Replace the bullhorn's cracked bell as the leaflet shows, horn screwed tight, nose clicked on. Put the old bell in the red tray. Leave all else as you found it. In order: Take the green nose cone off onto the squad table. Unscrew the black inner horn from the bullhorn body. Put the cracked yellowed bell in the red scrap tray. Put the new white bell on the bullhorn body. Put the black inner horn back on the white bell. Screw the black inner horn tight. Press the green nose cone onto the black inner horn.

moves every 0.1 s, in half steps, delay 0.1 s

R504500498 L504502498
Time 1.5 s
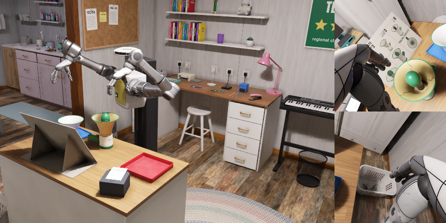C519 R322636783500600500416500446104t509490633i525612635m507613635r489613631e314606872 L432629706500600500584500554103t509510633i525388635m507387635r489387631e512641745

B500503502
B499509508
R504502496 B498519516
L508506494 B497529524
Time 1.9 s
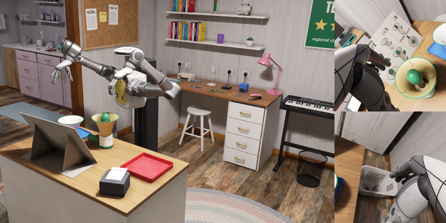C519 R324636780500600500417500445104t509490633i525612635m507613635r489613631e315606870 L435629704501600500583500555103t509510633i525388635m507387635r489387631e514641745

B496538531
B495545538
B494552544
B494558548
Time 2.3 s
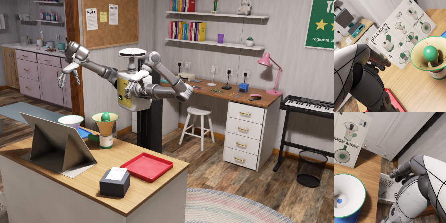C519 R346636756500600500422500437104t509490633i525612635m507613635r489613631e326606848 L464629692501600500578500563103t509510633i525388635m507387635r489387631e535641741

R504500500 B493562552
B492565554
B491566555
B492566555
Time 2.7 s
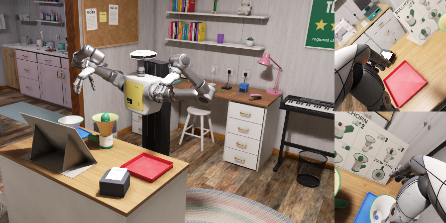C519 R382636724500600500433500426104t509490633i525612635m507613635r489613631e348606813 L508629678500600500567500574103t509510633i525388635m507387635r489387631e571641737

B492565554
B492564554
B493557547
B495549541
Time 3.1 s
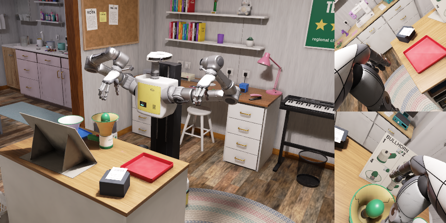C519 R426636699499600500445499417104t509490633i525612635m507613635r489613631e375606781 L558629672500600500555500583103t509510633i525388635m507387635r489387631e609640739

B496542535
B497534529
B497526522
B499517513
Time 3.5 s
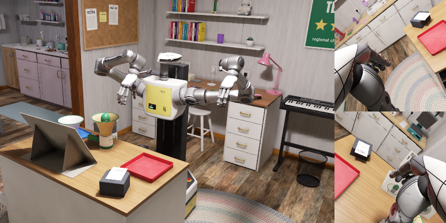C519 R455636683499600500454500411104t509490633i525612635m507613635r489613631e400607759 L589630671500600501546500589103t509510633i525388635m507387635r489387631e637639745

B500507505
hold
hold
hold
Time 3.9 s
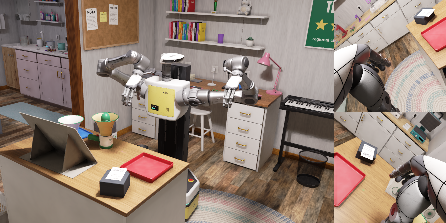C519 R456636683500600500454500411104t509490633i525612635m507613635r489613631e401606758 L590629672501600500546500589103t509510633i525388635m507387635r489387631e640639745

hold
hold
hold
hold
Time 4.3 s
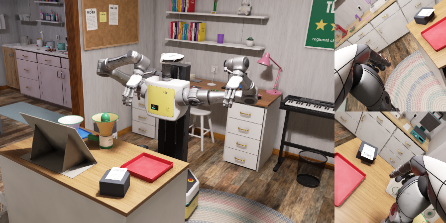C519 R458636683500600500455500411104t509490633i525612635m507613635r489613631e402606758 L592630671500600500546500589103t509510633i525388635m507387635r489387631e640640746

hold
hold
hold
hold
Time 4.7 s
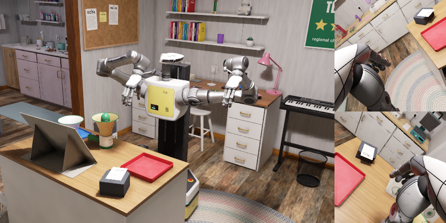C519 R457636683500600500455500411104t509490633i525612635m507613635r489613631e401606758 L591629671500600500546500589103t509510633i525388635m507387635r489387631e640640745

Rr499489501
Rr499455493
Ri501500500r500438468
Rr501449444
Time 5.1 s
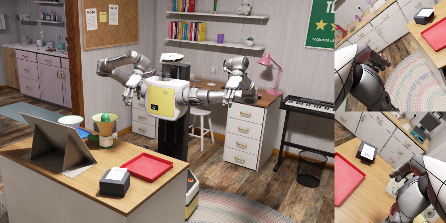C519 R457636683500600500455500411104t509490633i525612635m507613635r487579628e401606758 L591629671500600500546500589103t509510633i525388635m507387635r489387631e640640745

Rr502479452
hold
Rr500500492
Rt500502501i500499500
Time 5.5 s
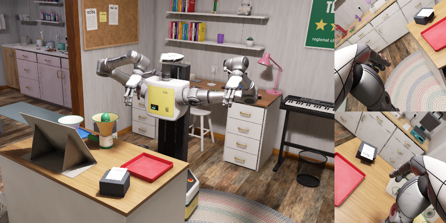C519 R457636683500600500455500411104t509490633i526612635m507613635r489544573e401606758 L591629671500600500546500589103t509510633i525388635m507387635r489387631e640640745

R490504508500502500500t501506501i500496501m500496500
R473510513500506500500t501509501i500493500m500493500
R451518520500512500500t502509500i500491500m500490500
R433526525500516500500i500490500m500490500
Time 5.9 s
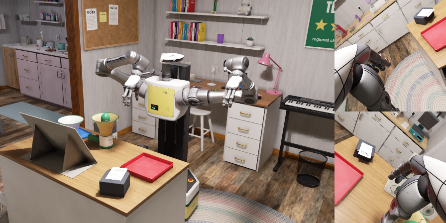C519 R454637684500600500452500412093t510497634i526605636m506607635r489543571e400607759 L591629671500600500546500589103t509510633i525388635m507387635r489387631e640640745

R416530532500520500500i500490500m500490500
R404534538500522500500t501503499i500495500m500495500
R396538539500524500500t501504500i500496500m500495500
R396538539500526500500t501505500
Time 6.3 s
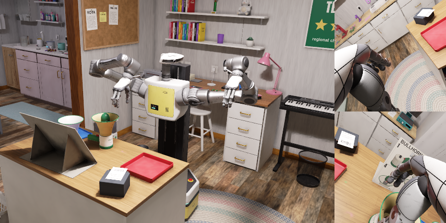C519 R434645692500600499438499422075t511504634i526595636m506596635r489543571e384611769 L591629671500600500546500589103t509510633i525388635m507387635r489387631e640640745

R406536536502524500500t501505500
R418532532502520500500t500504500i500498500m500498500
R437524525502516500500t500511500i500494500m500494499r500501498
R455516518500512500500t500501500i500501500m501500500r500501500
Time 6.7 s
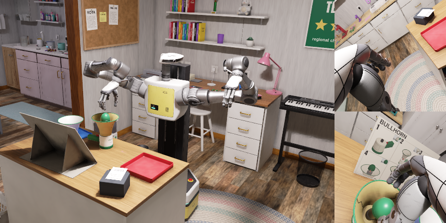C519 R418651697500600500428500431067t512509634i526592636m506593635r489543571e376614776 L591629671500600500546500589103t509510633i525388635m507387635r489387631e640640746

R473510511t500498500i500502500m500502500r500500501
Rt499495500
Rm500501500
hold
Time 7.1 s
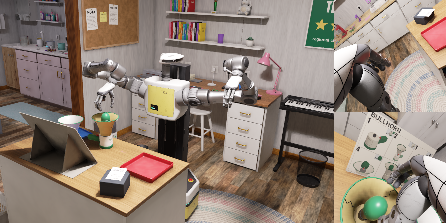C519 R413653699500600500425500434068t512509634i526593636m507593635r489543571e373615779 L591629671500600500546500589103t509510633i525388635m507387635r489387631e640640746

hold
hold
hold
R498502506
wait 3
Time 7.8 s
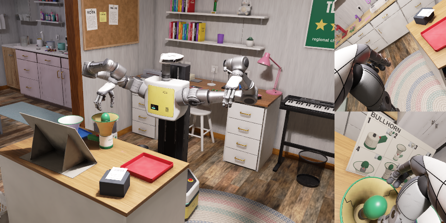C519 R413653699500600500425500434068t512509634i526593636m507593635r489543571e373615779 L591629671500600500546500589103t509510633i525388635m507387635r489387631e640640746

hold
L498500502
L496500500498498500500
L496500498
L494502494498496502500e496500492
L492502490496494502500e495504486
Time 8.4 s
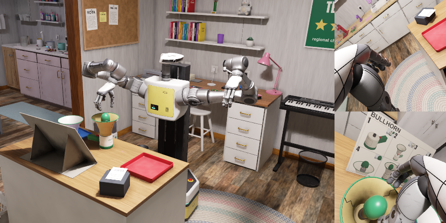C519 R413653699500600500425500434068t512509634i526593636m507593635r489543571e373615779 L591629671500600500545500589103t509510633i525388635m507387635r489387631e640640745

L489502485494492502500e493506482
L487500481494490502500e493504482
L485498479492490504500e491502480
L481498477490490504500e491504480
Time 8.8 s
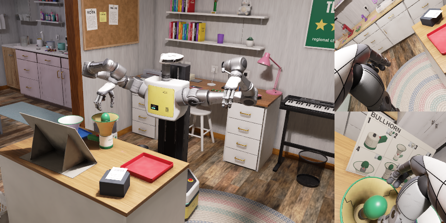C519 R413653699500600500425500434068t512509634i526593636m507593635r489543571e373615779 L589629667499600496540504592103t509510633i525388635m507387635r489387631e639641742

L477498475490488504500e489506475
L473494473488488505500e487502473
L471490473486488505500e487504473
L467486472486488505500e485502471
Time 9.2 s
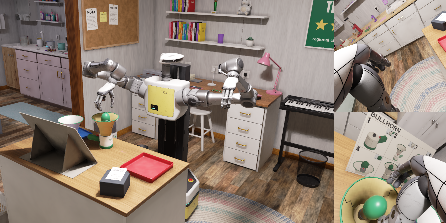C519 R413653699500600500425500434068t512509634i526593636m507593635r489543571e373615779 L584628661497599489532511594103t509510633i525388635m507387635r489387631e637643738

L463482470484488505500e483500469
L457478470482488507500e482498467
L455474472480488507500e481496469
L453470474480490507500e481496469
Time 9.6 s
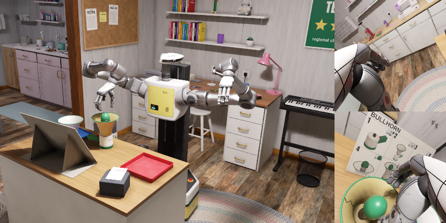C519 R413653699500600500425500434068t512509634i526593636m507593635r489543571e373615779 L576624653494597477522524595103t509510633i525388635m507387635r489387631e632643730

L449470478480490509500e479492469
L443472479479492511500e478494467
L441482481481494511500e474498463
L433496481487496511500e470504457
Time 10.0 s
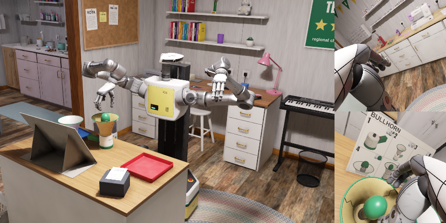C519 R413653699500600500425500434068t512509634i526593636m507593635r489543571e373615779 L565618647490592463513538591103t509510633i525388635m507387635r489387631e628642723

L423514482493498512500e464510450
L407528486498500510500e457510444
L392540489502502508500e449512438
L382542496504504506500e441506435
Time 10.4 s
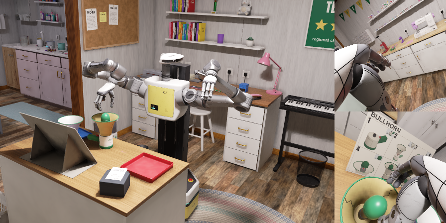C519 R413653699500600500425500434068t512509634i526593636m507593635r489543571e373615779 L547621643484590460509542590103t509510633i525388635m507387635r489387631e619644712

L374540506504508504500e435504435
L371534516502508502500e429492439
L373528526500508500500e429484445
L378522532498508498500e428478451
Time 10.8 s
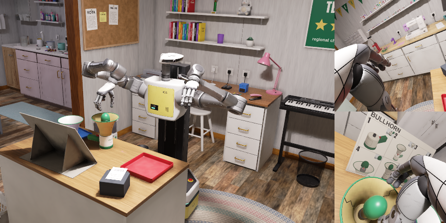C519 R413653699500600500425500434068t512509634i526593636m507593635r489543571e373615779 L525628643481591463511540591103t509510633i525388635m507387635r489387631e609644703

L386518537496510496500e430470459
R500500504 L396512541494510496500e432468465
L406510544492508496500e437466471
L418508542492506496500e441464477
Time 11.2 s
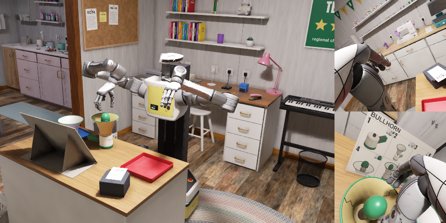C519 R413653699500600500425500434068t512509634i526593636m507593635r489543571e373615779 L501631650482590461518542589103t509510633i525388635m507387635r489387631e595638694

L428506541492506496500e447462483
L440504537492506496500e453468488
L450504534492504496500e458468492
L459504528492504498500e466472494
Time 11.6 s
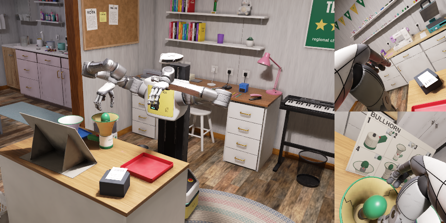C519 R413653699500600500425500434068t512509634i526593636m507593635r489543571e373615779 L485633658484589457523546586103t509510633i525388635m507387635r489387631e583630690

L469502523494504498500e474478497
L479502517496502498500e480480499
L487502511
L494500508498500500500
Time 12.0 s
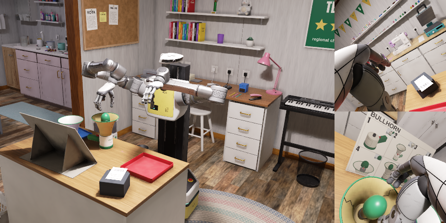C519 R413653699500600500425500434068t512509634i526593636m507593635r489543571e373615779 L479633662485587453525549583103t509510633i525388635m507387635r489387631e578625690

hold
hold
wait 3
L502502504
hold
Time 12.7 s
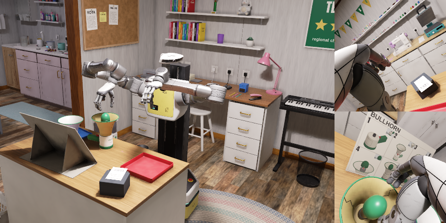C519 R413653699500600500425500434068t512509634i526593636m507593635r489543571e373615779 L478633663485587452525550583103t509510633i525388635m507387635r489387631e577625690

hold
hold
L494508506504502504500t500497501i500503501m500503500r500504500
L486516509508504508500t501495501i500505501m500505500r500505500
L477526513513508513500m500505500r500505500
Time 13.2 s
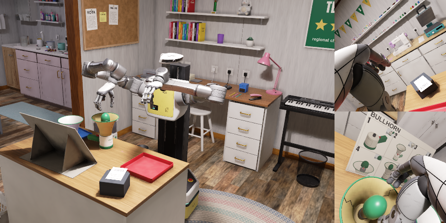C519 R413653699500600500425500434068t512509634i526593636m507593635r489543571e373615779 L477634663484587453525550583103t509509633i525388635m507388635r489388631e577625690

L469532515517510517500t501497500i500503500m500504500r500503500
L463542516521512521500t500497500i500501500m500501500r500502500
L459548518525514525500t500488501i500506501m500504500
L457550520527516527500t500500499i500501500m500501500e506542492
